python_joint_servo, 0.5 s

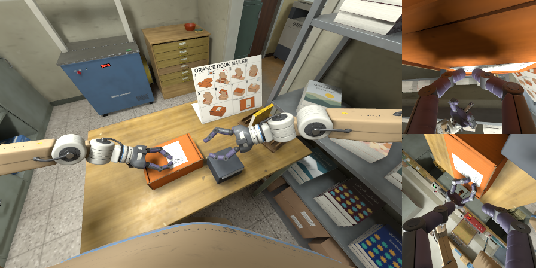R joints 82 42 -108 109 -14 13 -72, 364 -33 1042, 2 87 -49, -68 -35 -64, 40, tips 0 -29 147, 0 28 147. L joints 64 56 -101 107 -16 10 -38, 360 130 951, 16 -81 -57, 98 19 1, 9, tips 0 12 145, 0 -13 147. Torso joints 604. Base. Head 0 52. Camera 91 1 1466, 62 0 -79, 0 -100 0
right.servo_j([1.425, 0.741, -1.884, 1.894, -0.252, 0.232, -1.258])
right.gripper.move(0.040)
right.move_thumb(0.000, -0.029, 0.147)
right.move_index(0.000, 0.028, 0.147)
left.servo_j([1.117, 0.969, -1.763, 1.867, -0.286, 0.170, -0.663])
left.gripper.move(0.009)
left.move_thumb(0.000, 0.012, 0.145)
left.move_index(0.000, -0.013, 0.147)
torso.move(0.604)
base.move(0.000, 0.000, 0.000)
head.move(0.001, 0.901)

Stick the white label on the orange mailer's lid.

right.servo_j([1.425, 0.742, -1.884, 1.898, -0.252, 0.230, -1.259])
right.move_thumb(0.000, -0.029, 0.146)
left.servo_j([1.189, 1.116, -1.731, 2.019, -0.366, 0.174, -0.611])
left.gripper.move(0.054)
left.move_thumb(0.000, 0.039, 0.146)
left.move_index(0.000, -0.038, 0.147)
